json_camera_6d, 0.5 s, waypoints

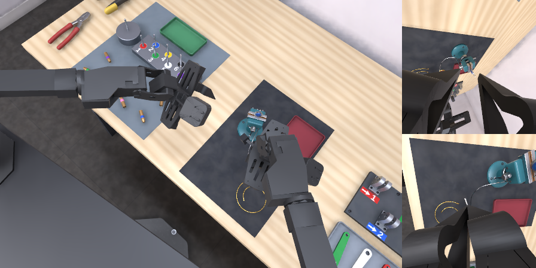R 133 61 680, -3 19 98, 43 -88 19, 0. L 20 -73 672, 68 12 73, 45 -85 -28, 29. Camera 771, 4 -37 -93
{"right": {"position": [0.133, 0.061, 0.680], "rotation": [-0.904, -0.424, 0.055, 0.426, -0.885, 0.188], "gripper": 0.000}, "left": {"position": [0.020, -0.073, 0.672], "rotation": [-0.583, -0.513, 0.630, 0.449, -0.850, -0.276], "gripper": 0.029}}

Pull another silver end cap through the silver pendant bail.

{"right": {"position": [0.213, 0.008, 0.689], "rotation": [-0.954, -0.270, -0.128, 0.281, -0.957, -0.077], "gripper": 0.000}, "left": {"position": [0.052, -0.071, 0.687], "rotation": [-0.558, -0.501, 0.662, 0.416, -0.859, -0.299], "gripper": 0.029}}
